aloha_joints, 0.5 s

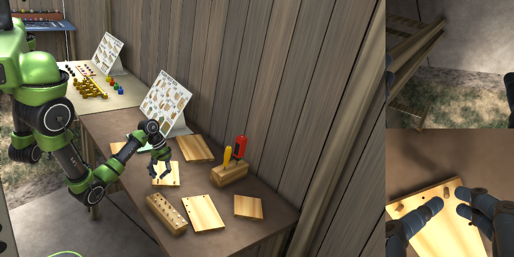R joints -19 13 108 -34 -102 -129, 525 -127 913, -8 1 -100, -70 71 6, 13, tips 0 -16 146, 12 14 147, -12 15 147. L joints 49 -12 107 -27 -107 -44, 255 488 743, 20 21 -96, -97 -7 -22, 126, tips 0 75 145, 12 -74 147, -12 -74 147. Torso joints 618. Base. Camera -60 -1081 1781, 54 69 -48, 82 -57 11
[0.848, -0.217, 1.861, -0.469, -1.865, -0.776, 1.00, 0.000, 0.075, 0.145, 0.012, -0.074, 0.147, -0.012, -0.074, 0.147, -0.332, 0.218, 1.876, -0.599, -1.777, -2.258, 0.10, 0.000, -0.016, 0.146, 0.012, 0.014, 0.147, -0.012, 0.015, 0.147, 0.618, 0.000, 0.000, 0.000]

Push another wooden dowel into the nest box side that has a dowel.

[0.846, -0.216, 1.860, -0.470, -1.865, -0.775, 1.00, 0.000, 0.075, 0.145, 0.012, -0.074, 0.147, -0.012, -0.074, 0.147, -0.381, 0.140, 1.919, -0.644, -1.711, -2.182, 0.11, 0.000, -0.016, 0.146, 0.012, 0.015, 0.147, -0.012, 0.015, 0.147, 0.618, 0.000, 0.000, 0.000]
